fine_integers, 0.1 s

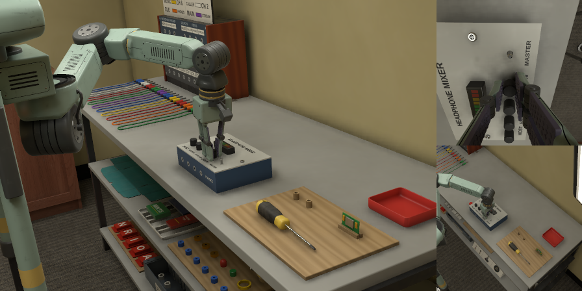R 608 -3 81, 0 14 -99, -100 5 0, 18. Base. Camera -8 -1182 576, 44 83 -34, 86 -50 -8
60843,-342,8130,-20919,22018,1546,1771,0,0,0

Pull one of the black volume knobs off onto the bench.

60850,-265,8558,-21059,22153,1174,992,-4,2,0
